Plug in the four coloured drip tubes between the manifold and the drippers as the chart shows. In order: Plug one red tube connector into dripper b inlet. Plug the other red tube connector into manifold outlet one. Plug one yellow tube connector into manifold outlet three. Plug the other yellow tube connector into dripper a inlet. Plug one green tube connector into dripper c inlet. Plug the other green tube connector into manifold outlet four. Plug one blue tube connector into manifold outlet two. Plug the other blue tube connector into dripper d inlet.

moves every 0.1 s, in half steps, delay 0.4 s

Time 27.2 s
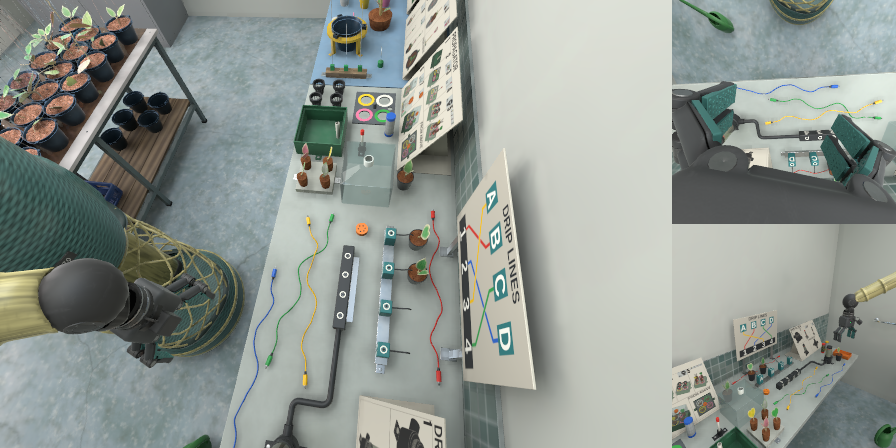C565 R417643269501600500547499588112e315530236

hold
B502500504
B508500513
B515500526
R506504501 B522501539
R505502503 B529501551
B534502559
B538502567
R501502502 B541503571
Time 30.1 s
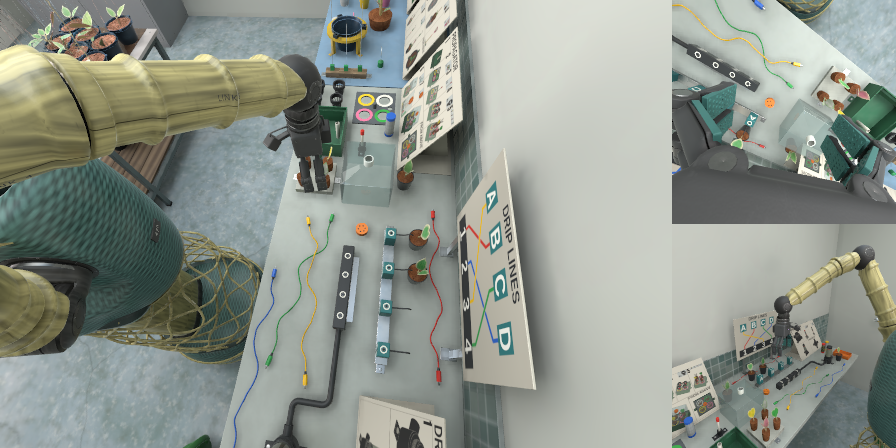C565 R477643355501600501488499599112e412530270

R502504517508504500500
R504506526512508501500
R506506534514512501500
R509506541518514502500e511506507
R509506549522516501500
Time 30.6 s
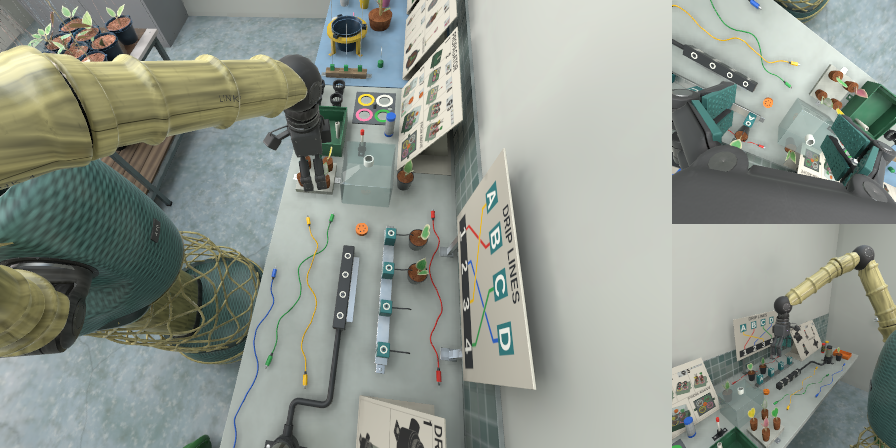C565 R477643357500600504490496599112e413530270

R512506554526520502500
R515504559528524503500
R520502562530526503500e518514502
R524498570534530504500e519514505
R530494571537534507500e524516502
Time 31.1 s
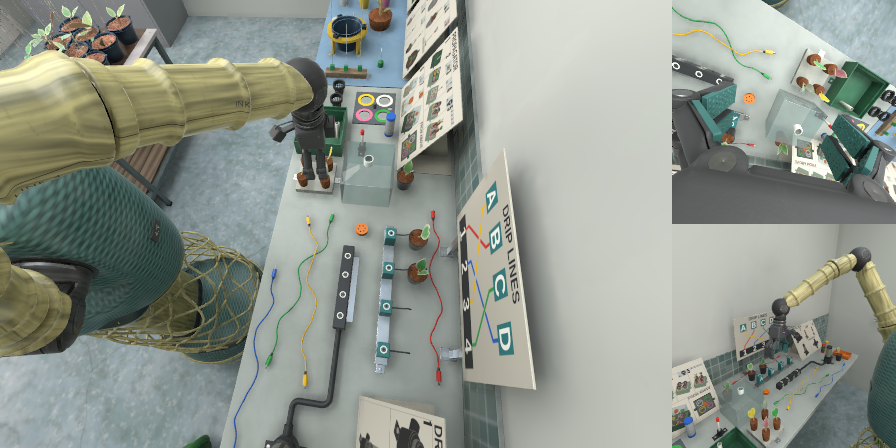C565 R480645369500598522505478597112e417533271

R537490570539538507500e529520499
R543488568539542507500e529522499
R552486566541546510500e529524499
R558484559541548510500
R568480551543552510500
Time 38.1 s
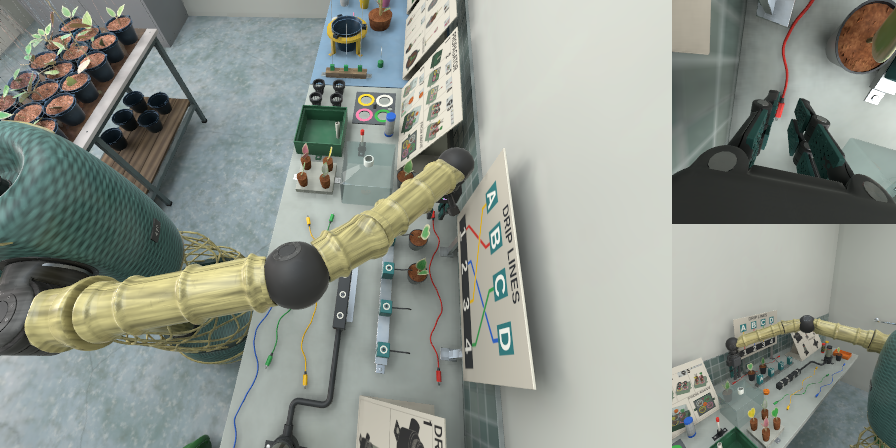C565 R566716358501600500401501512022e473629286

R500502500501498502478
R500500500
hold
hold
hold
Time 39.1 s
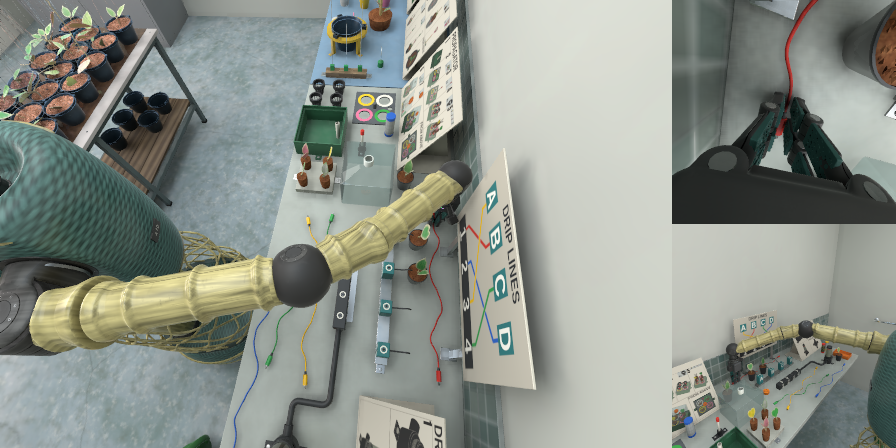C565 R566723358501600500401501512011e474634287

R492390463498498493500
R490394448497500487500
R490394432497500479500
R488398423497500477500
R488402421498500475500
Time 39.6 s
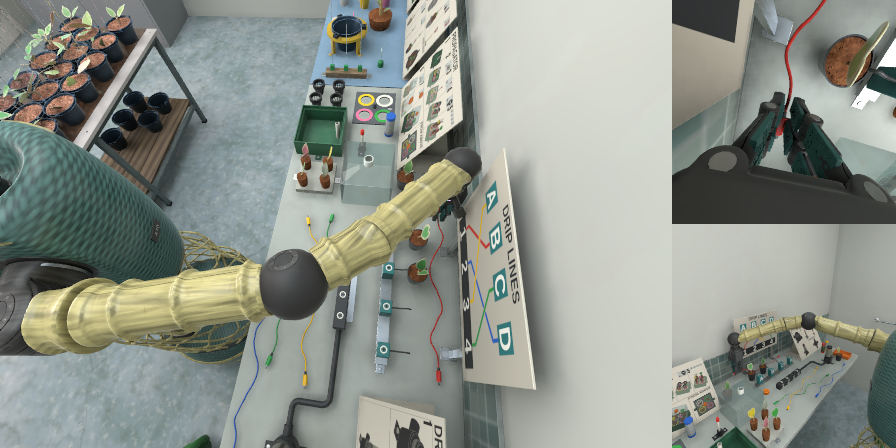C565 R565700352504600500401504512011e472617277

R490402420496500474500
R489404417495500476500
R489406417495500476500
R491410418497500477500
R491412418497500479500
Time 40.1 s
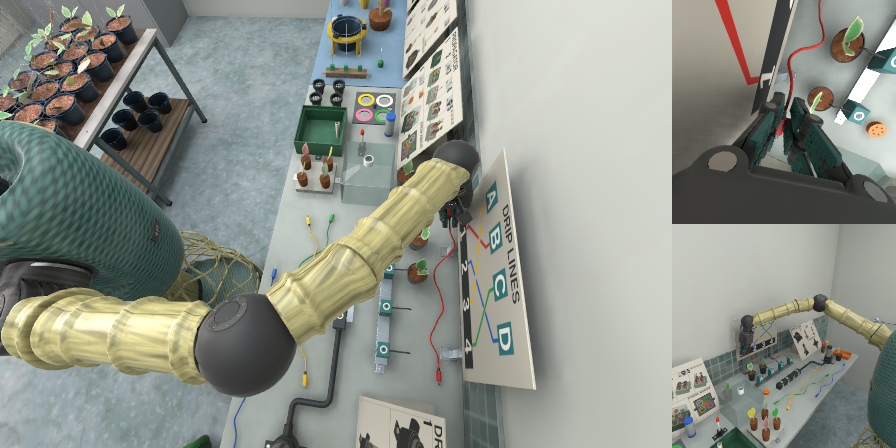C565 R562672332528596497405528511011e463590251

R489414415497500479500e445458421
R490418413496502481500
R490420413496500481500
R492422414496500483500
R490424411498500483500
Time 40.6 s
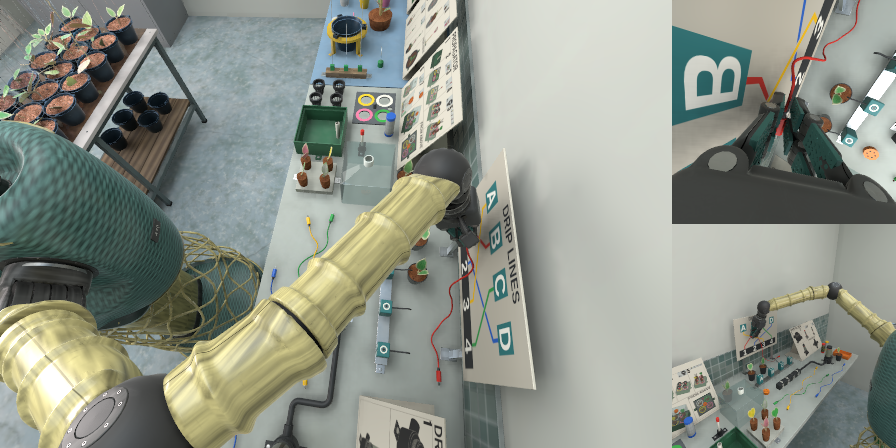C565 R559648308548587495413548510011e448574229

R492426412498500483500
R492426412498500483500
R490424411498502483500
R492422414498502483500
R492418422497500485500
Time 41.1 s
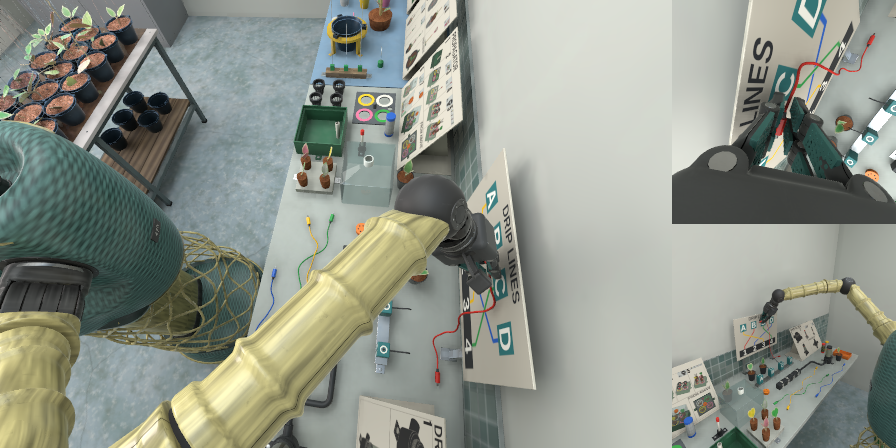C565 R557626284563578493423563509011e432568209

R495414437497500487500
R495406452496500489500
R497400470
R496400489
R489404510
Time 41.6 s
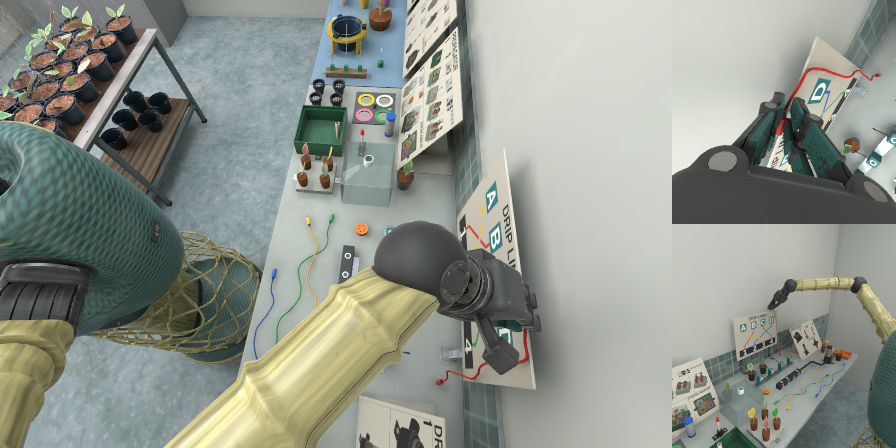C565 R555605262573568492433574508011e418567193

R476412525
R450436548500502498500
R426464567
R416486575
R416492577
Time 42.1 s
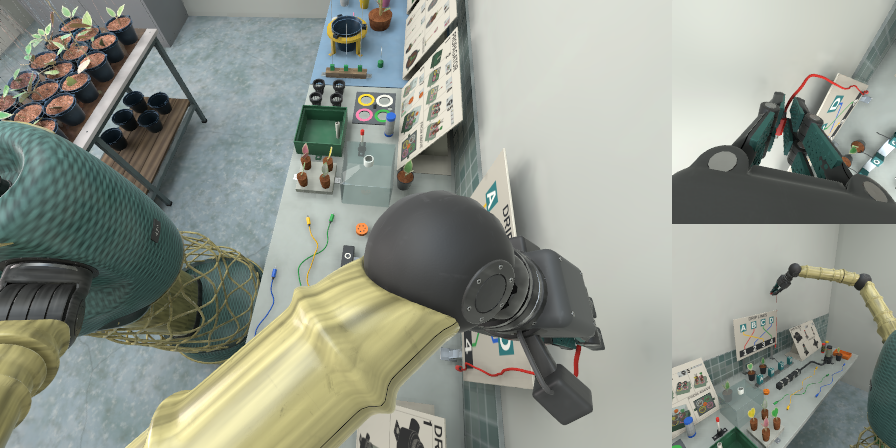C565 R553581259575566491435575508011e413562194

R413492578
R412488578e478474513
R422496568
R445502551
R473506528
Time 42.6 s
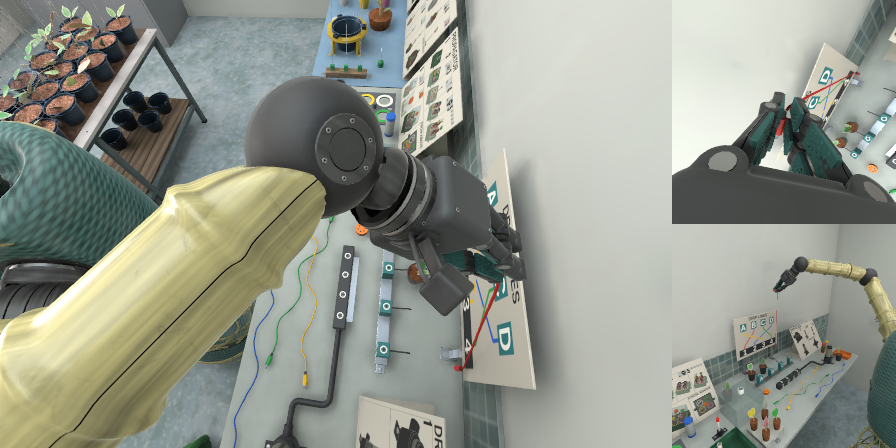C565 R531574278576565491436576508011e404552198

R491502510
R500500502
hold
hold
hold
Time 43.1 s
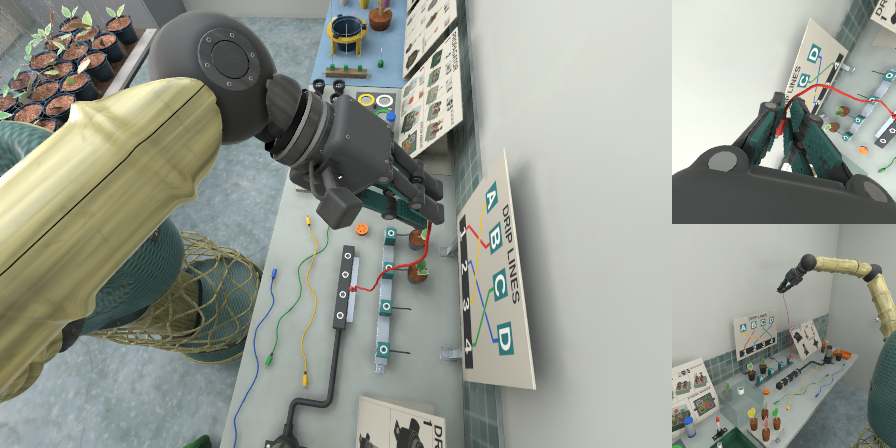C565 R518574290575565491435576508011e401548201

hold
R500498502
hold
hold
hold
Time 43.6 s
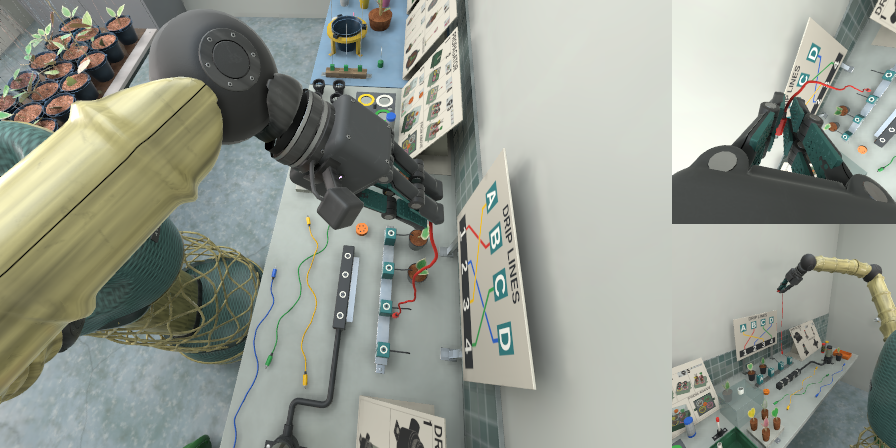C565 R518574290575565491435576508011e401548201

hold
hold
hold
hold
hold
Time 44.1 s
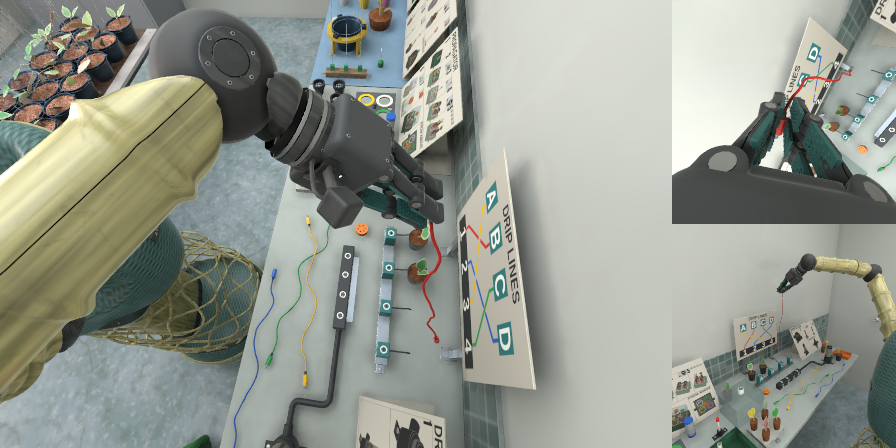C565 R518574290575565491435576508011e401548201

hold
B498500499
B490500495
R498498501 B478500489
B465501483
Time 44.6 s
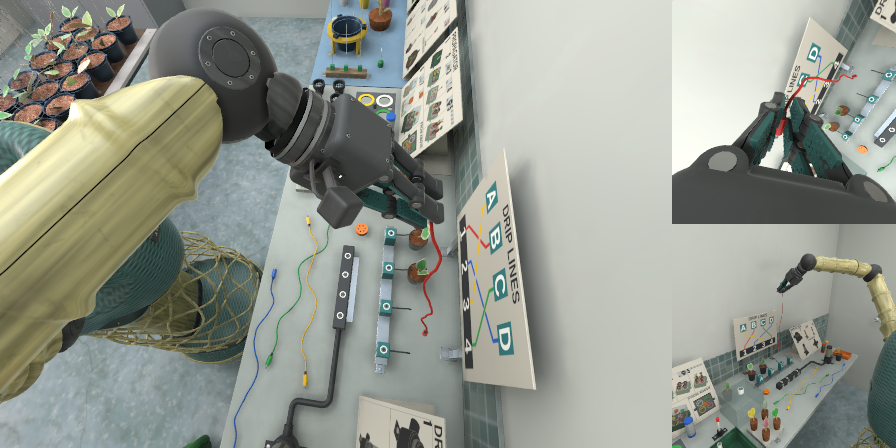C565 R518574290575565491435576508011e401548201

B454501478
R490494498 B447501476
B442502473
B438502471
B437502473
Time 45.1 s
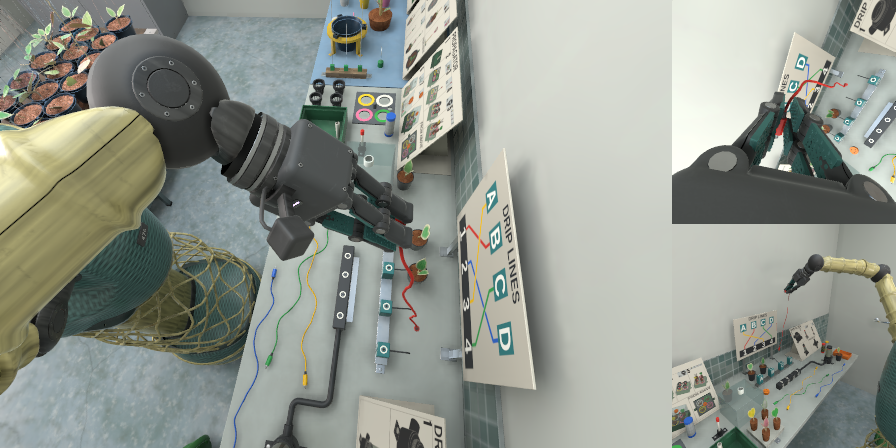C565 R502574279575565488436576511011e381548196

B439502473
B445501476
B453501480
B463501483
R505502503 B474500488
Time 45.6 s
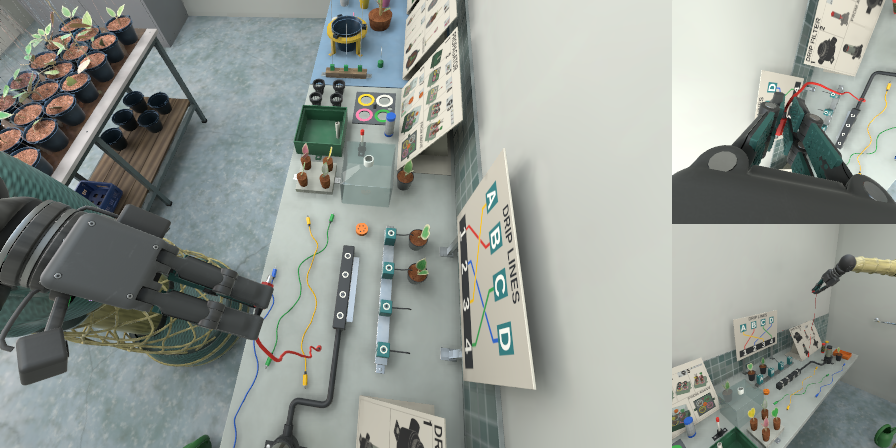C565 R462573257573565480437576518011e334548187

B487500495
hold
hold
hold
hold
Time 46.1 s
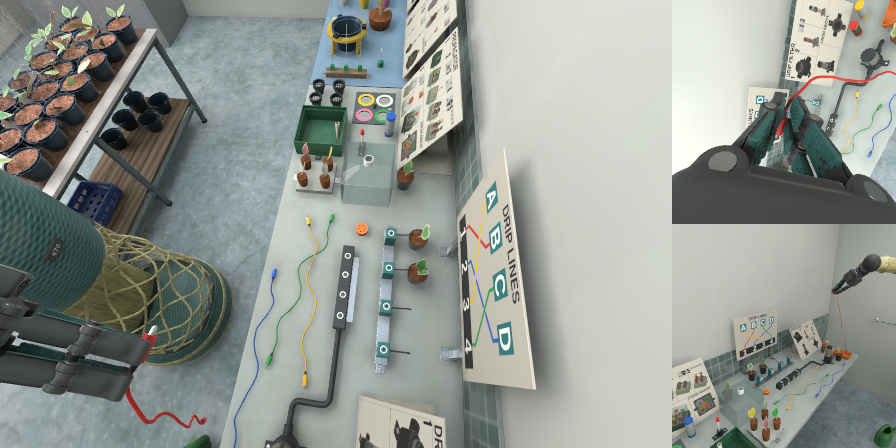C565 R441573249572565476439576521011e310548186

hold
hold
hold
hold
hold
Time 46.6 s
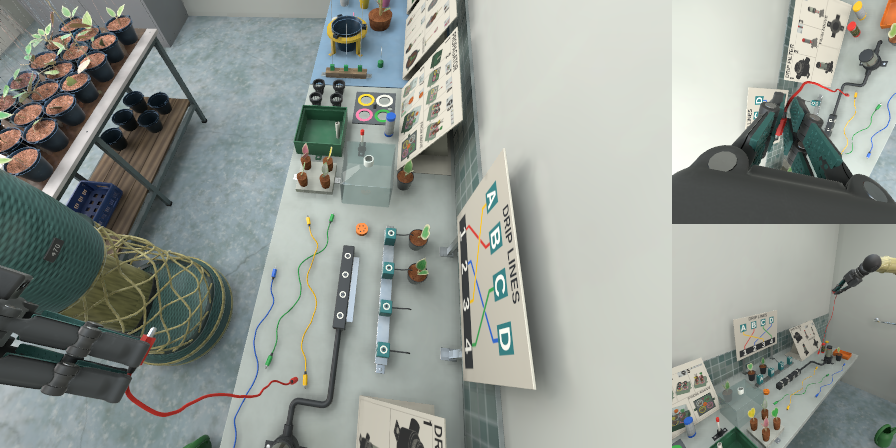C565 R442573249572565476438576521011e309548186

hold
hold
hold
hold
hold
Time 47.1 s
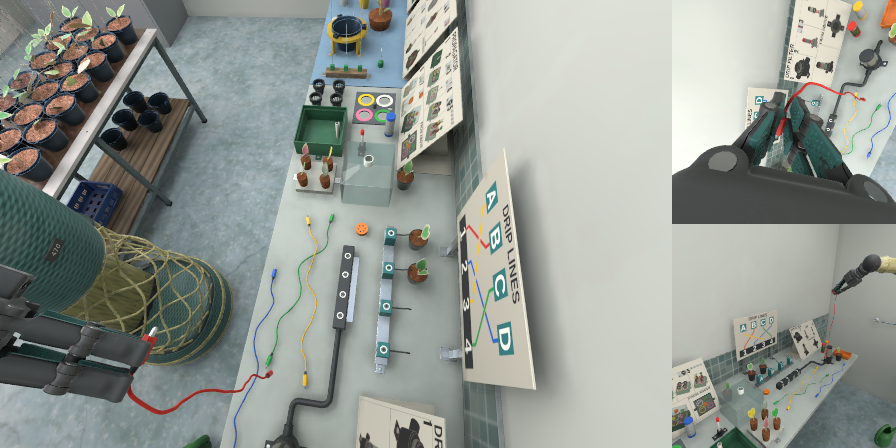C565 R442574249572565476438576521011e310548186

hold
hold
hold
hold
hold
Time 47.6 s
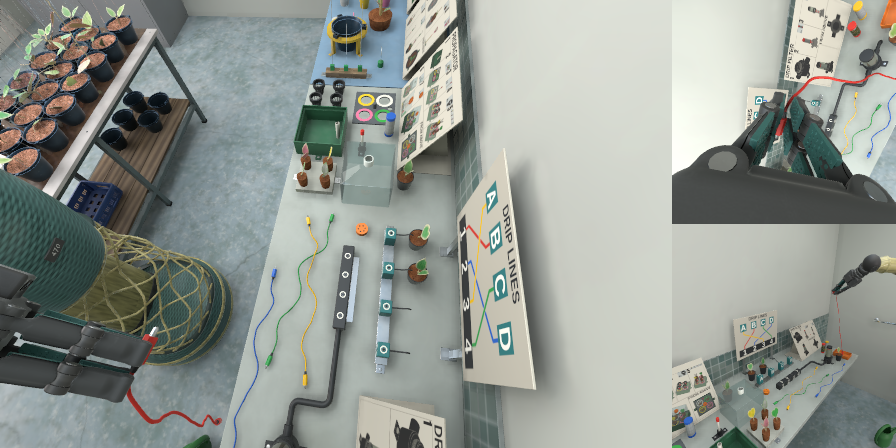C565 R442574249572565476438576521011e310548186

hold
hold
hold
hold
hold
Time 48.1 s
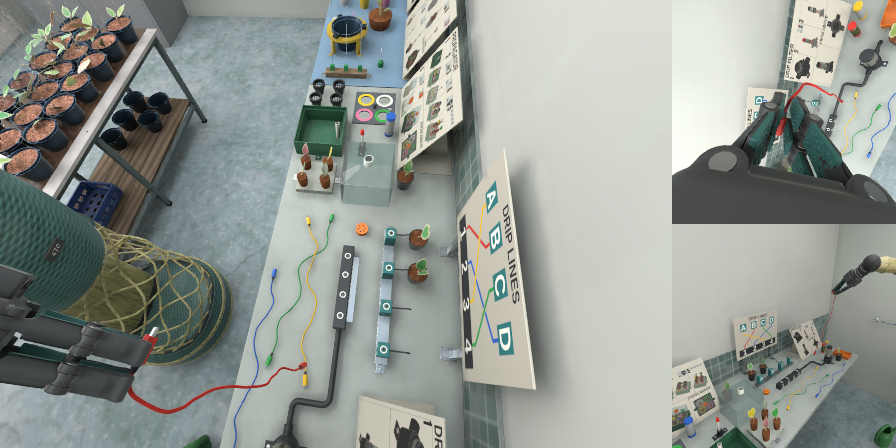C565 R442574249572565476438576521011e310548186

R498522501
R496544501
R498552501
R498550501
R496552501
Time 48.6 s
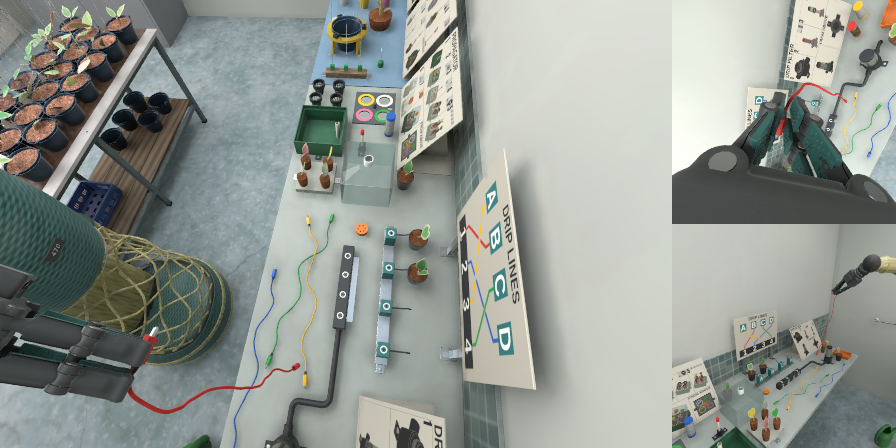C565 R442575249572565476438576521011e310548185

R496550501
R496552501
R496552501
R496550501
R495548503
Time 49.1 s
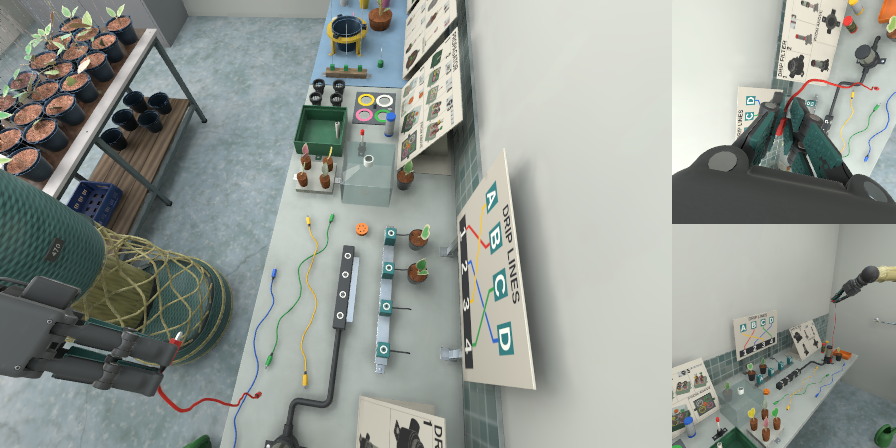C565 R441589249572565476439576521011e311551182

R495550503
R496552501e516522485
R498546501e534558463
R498540501e550592446
R500540500e554602447
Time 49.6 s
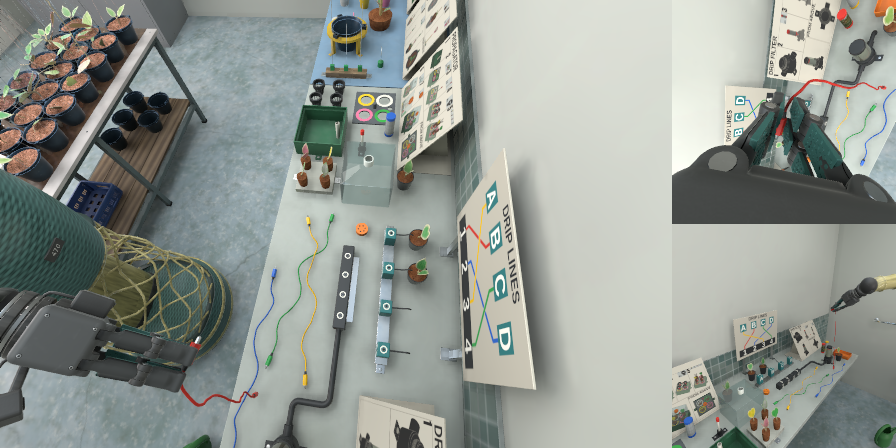C565 R440604249572565476439576521011e313554180

R502544500e552602453
R501548504500498500500e548600462
R501552504e542596469
R507556506500498500500e538582478
R524570522497494503500e547554501
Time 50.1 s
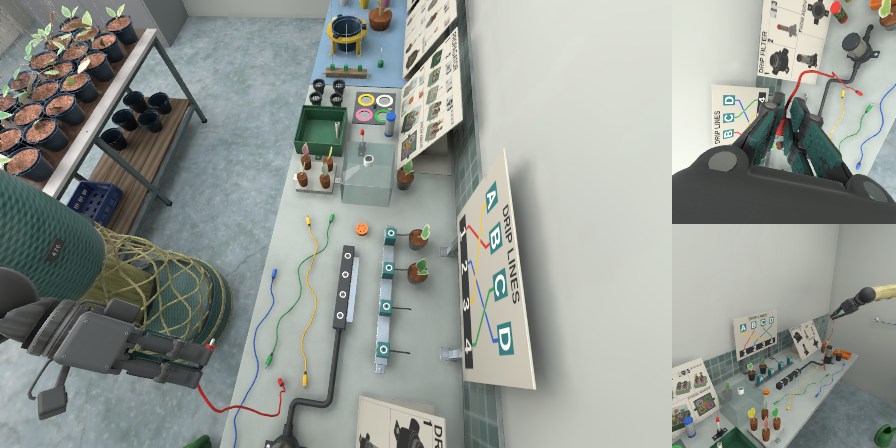C565 R440616249572565476438576521011e325576169

R545578544494488507500
R567568565493480513500
R578554578490476514500
R581546581490474514500
R583544582491474512500
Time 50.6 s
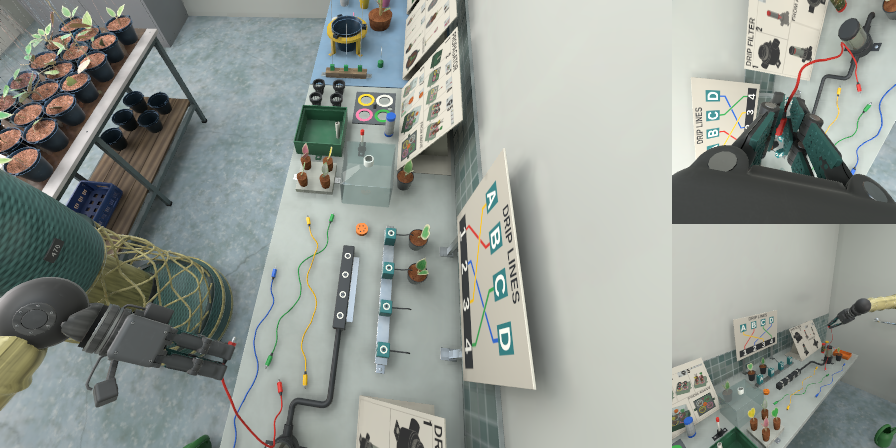C565 R445633254571567478435574517011e338594167

R585544582489474512500
R585546582487474511500
R585546582481472512500
R580544579474468512500e574516596
R573544573466464512500
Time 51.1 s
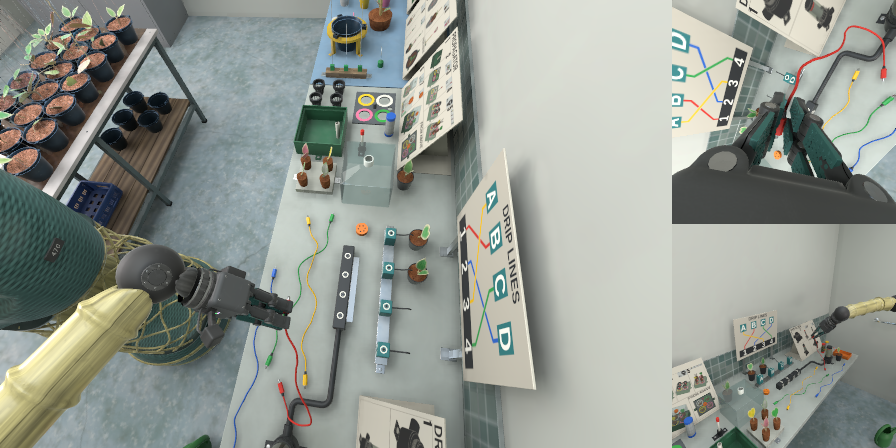C565 R467647275565575486424565494011e360594186

R567540563459462509500
R557536553452462503500
R549530545451464499500
R541526536452466493500
R537524534452468486500
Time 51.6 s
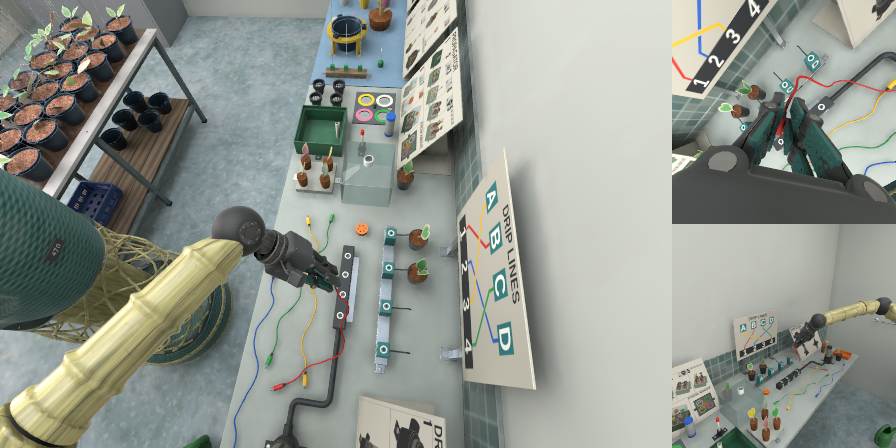C565 R489660295559579484424547455011e379597213

R534522529453470481500
R530520528456472477500
R529520525459472474500
R529520523462474468500
R529518523467474465500
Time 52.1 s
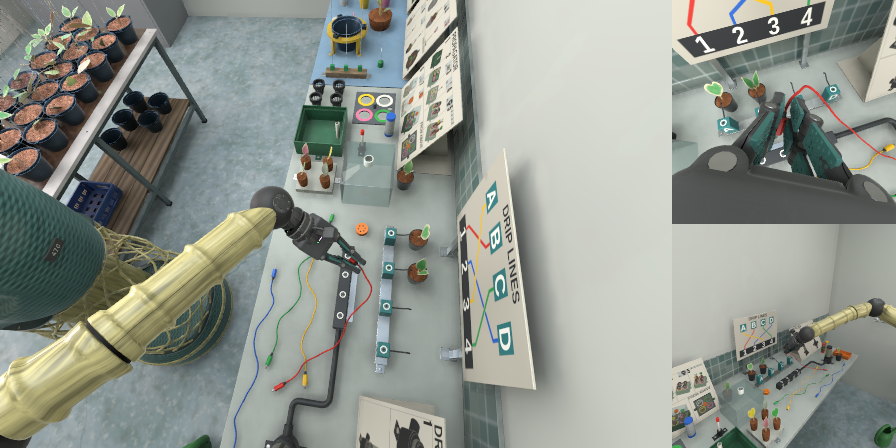C565 R500669305572563471447522418011e386596234

R531522526470474462500
R533526526477476458500
R538534523482478457500
R548548516488482466500
R556560507493488476500
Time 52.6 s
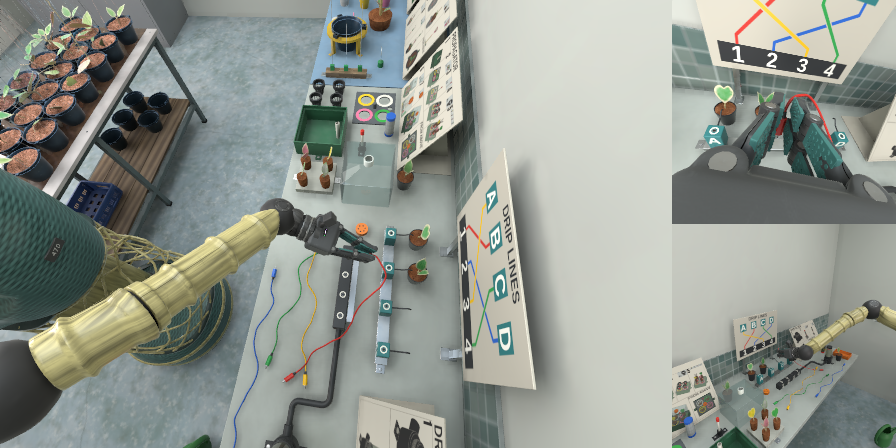C565 R508675312592529474472504404011e390600245

R547558501497492487500
R530546497
R513524497
hold
hold
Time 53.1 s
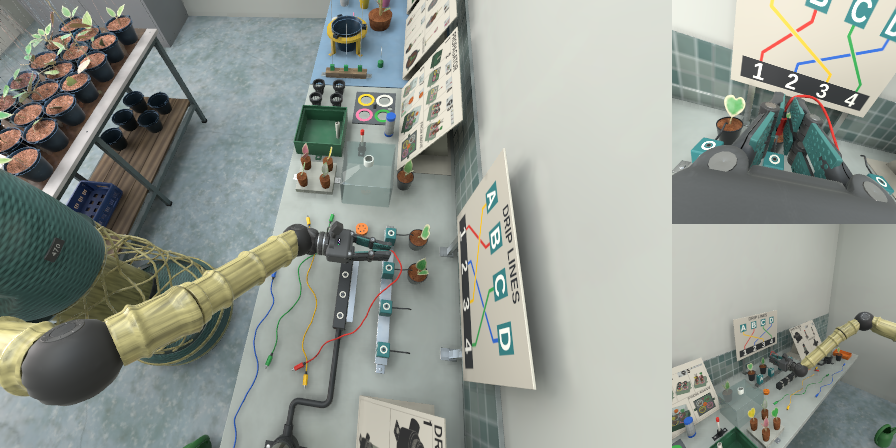C565 R521689316599502486486500401011e396619253

hold
hold
hold
R499500498
R494514490
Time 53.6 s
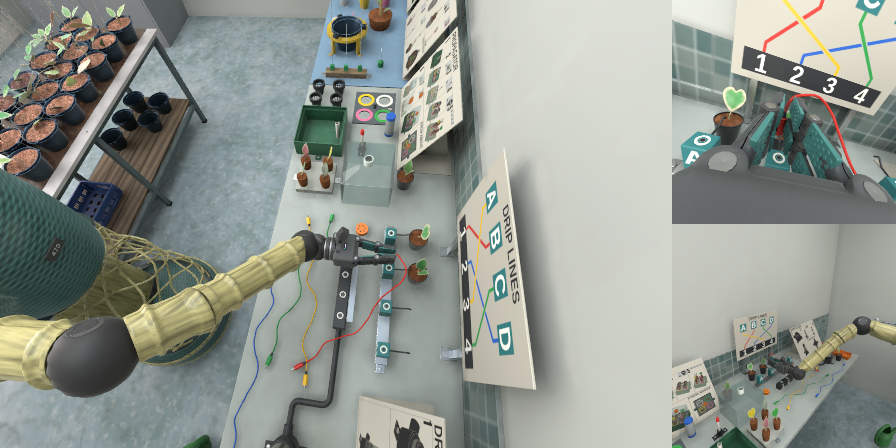C565 R523692316599502486486500401011e397622254

R488526483502500499500
R489530485
R496526491
R499522498e502512507
R500522500e503510513
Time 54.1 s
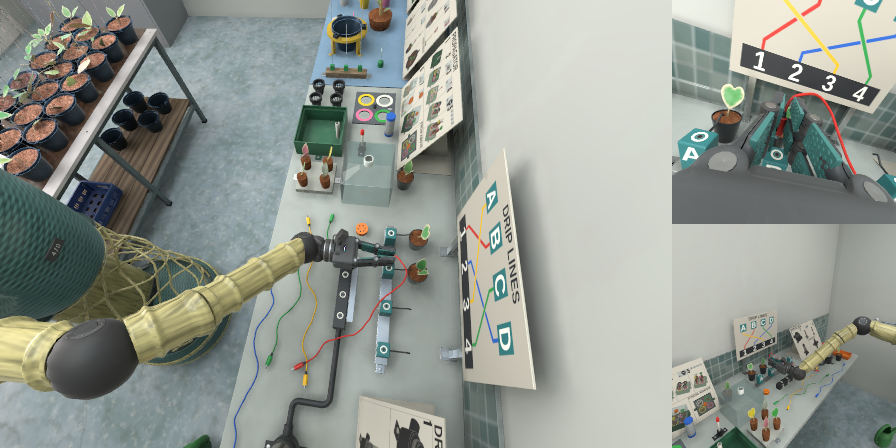C565 R521695314599501486486500401011e397623252

R500522502e504514511
R500524500e503518505
R500522500e501512502
Re502510500
hold
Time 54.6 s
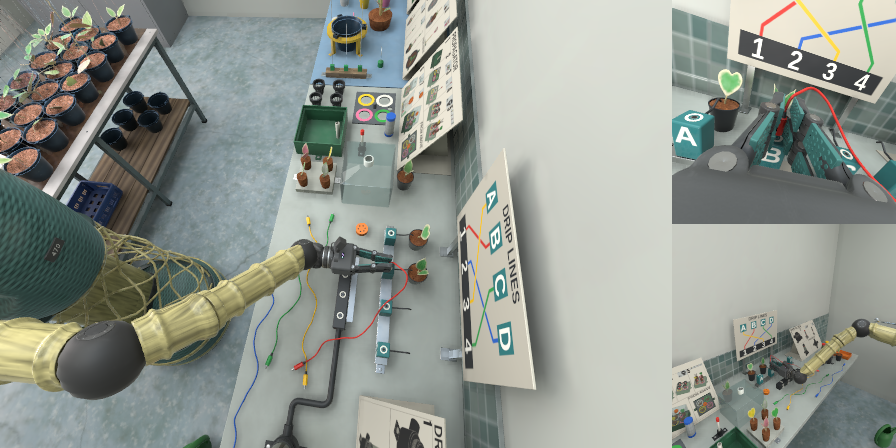C565 R521700313599500486486501401011e397627253

hold
R502502500
R502496500
R500494500500500502500
hold
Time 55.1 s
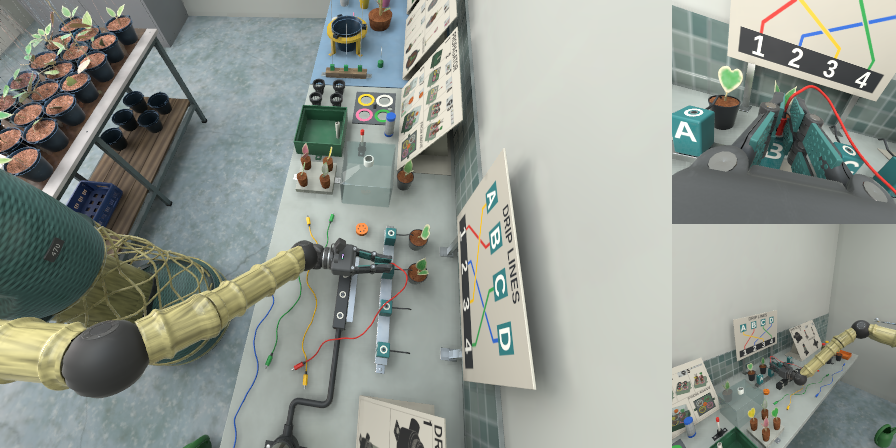C565 R521702313599500486486501401011e397628253

hold
R500494500500500500514
hold
hold
hold
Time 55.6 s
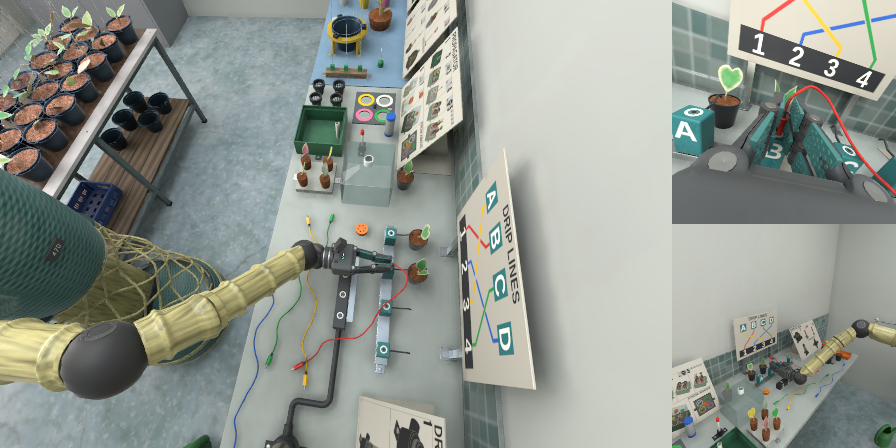C565 R521702313599502486486500401011e397627253

R485498503
R460488505500500502500
R443462505502500517504
R436430503505500540500
R434426484507496555500
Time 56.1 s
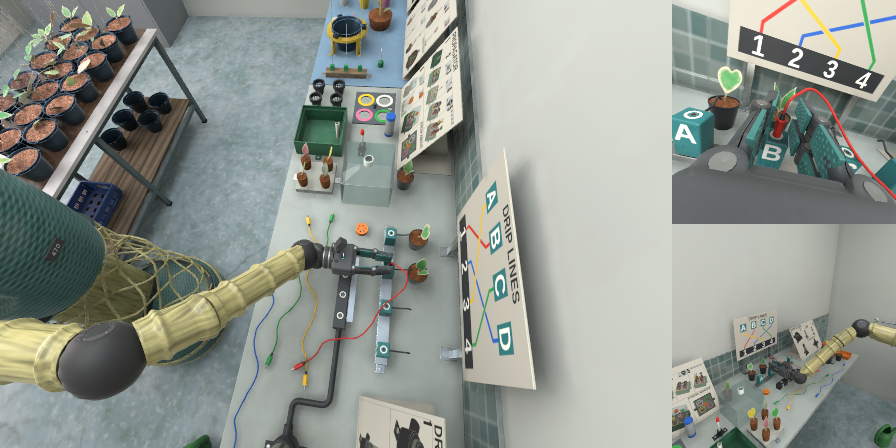C565 R520701313599502486486500401025e397626252

R433448455507490565500e442370414
R436476433505486565500e440400407
R444490431504486559500e444428415
R451504431504484552500
R455508430502484550505
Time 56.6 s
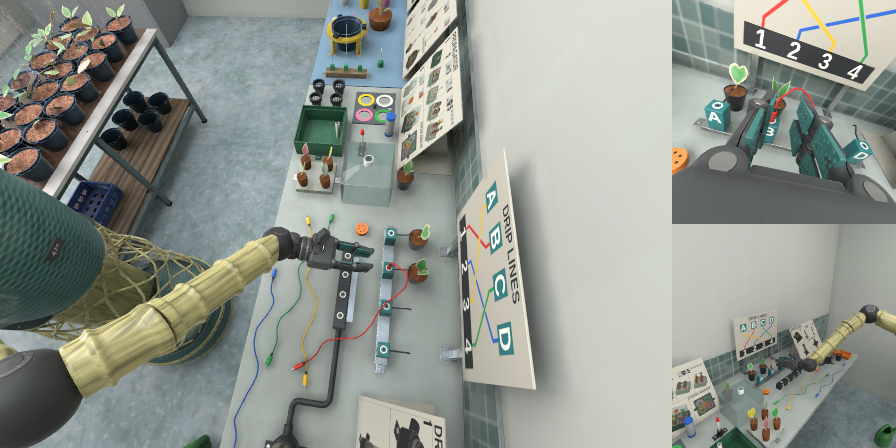C565 R502688309592539490490500401029e388599236

R454510427499484547500
R454512427499482545500
R452518425498480545506e475522426
R450526416495476546500
R445534411493472548508
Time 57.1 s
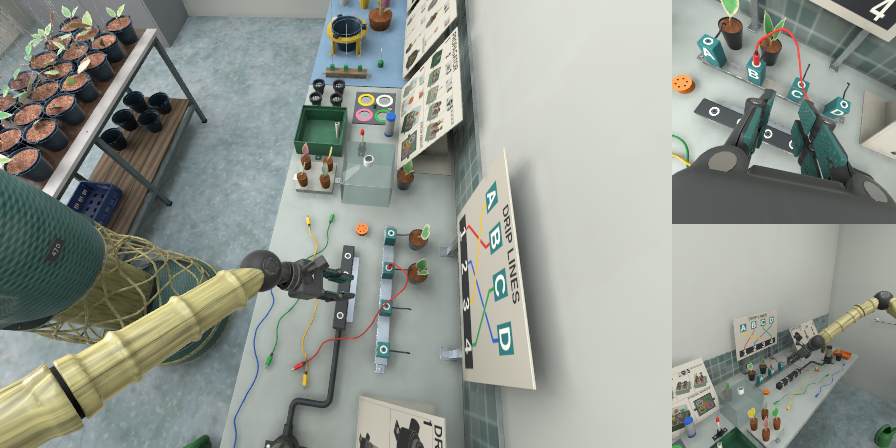C565 R489688290564576502504499400034e375584218

R442538408491470547500
R440544406487470546506
R445548413486470542500
R454550425487474536500
R472550454491486522500
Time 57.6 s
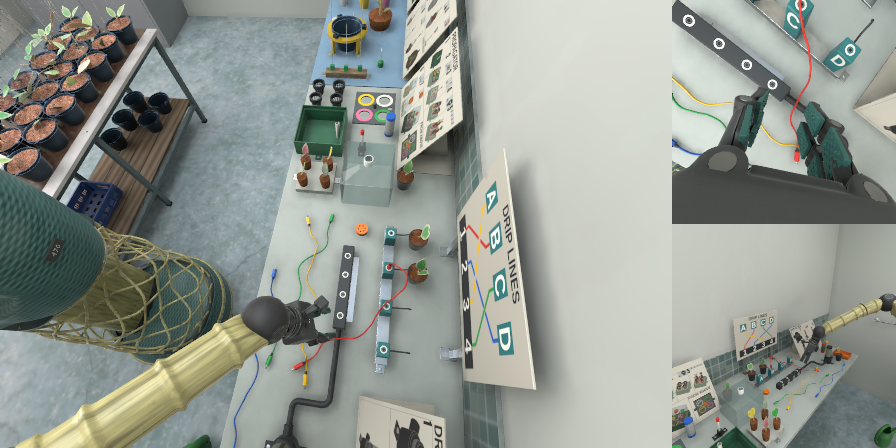C565 R476695269531595507524499403048e370591202

R488546481496494509500
R499528496
hold
hold
R498500501
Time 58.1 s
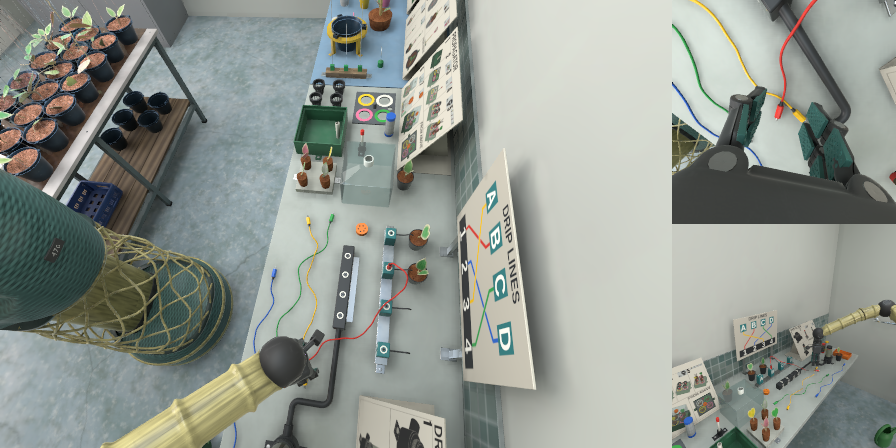C565 R464709251501600501544500410055e370603194

hold
hold
R492512498501508494465
R484524498505516489500
R482530498505516487500
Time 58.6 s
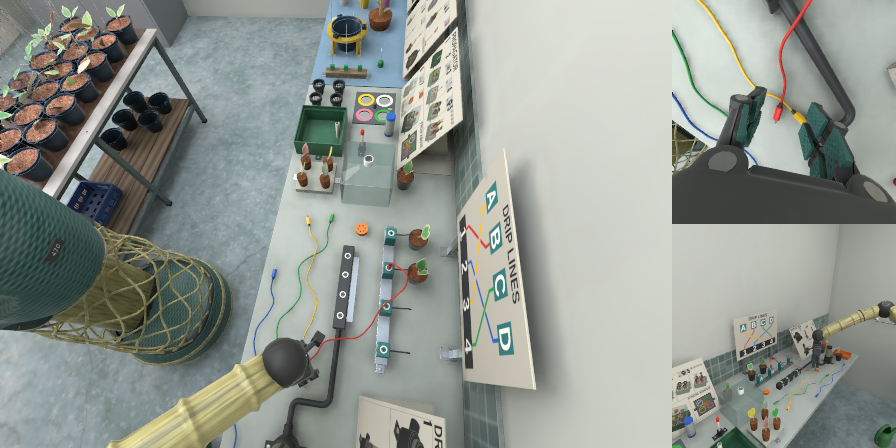C565 R464711251501600501545500410055e370604194

R486530499505514487500
R492528500504510493500
R500524502
R505522503
R505518503
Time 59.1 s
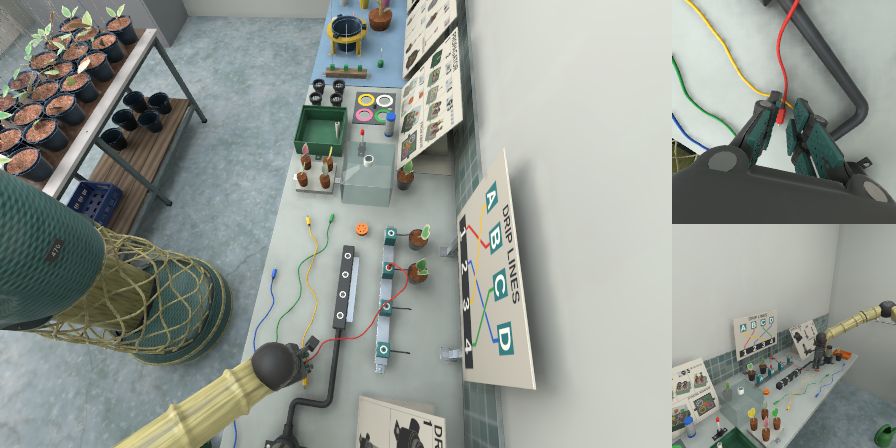C565 R461717250510599503534500406020e367604190

R503510503
hold
hold
R498500500500500498490
R498500500500500498490
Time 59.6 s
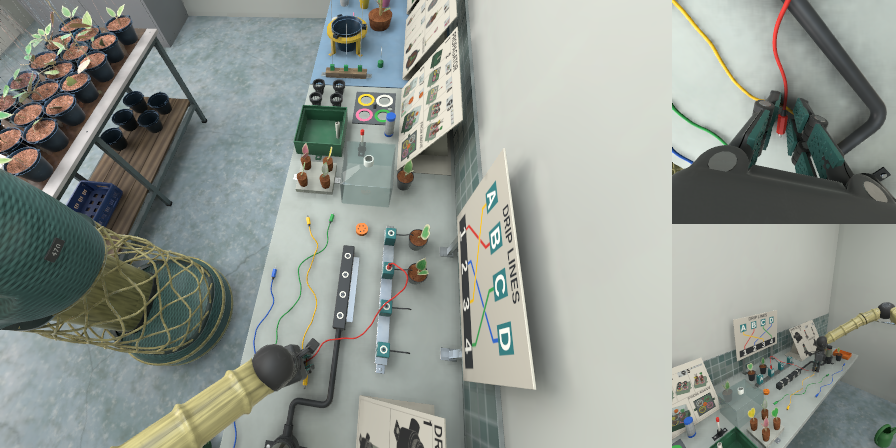C565 R462722250511599504532500405020e368607190

R500500500500500500493
R501498502498500500494
R500500502498500500494
R500498502500500500494
hold
